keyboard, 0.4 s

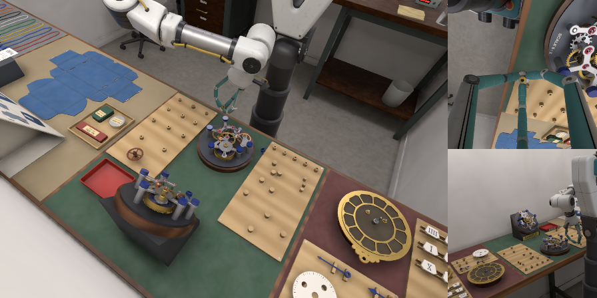R 49 625 675, -26 96 15, -71 -8 -69, 14, tips 0 -12 198, 12 7 199, -12 7 199. Camera 1547, 6 79 61, 100 -8 0

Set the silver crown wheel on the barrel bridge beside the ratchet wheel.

> d1 r37 s75 k4 e7 l5 x14
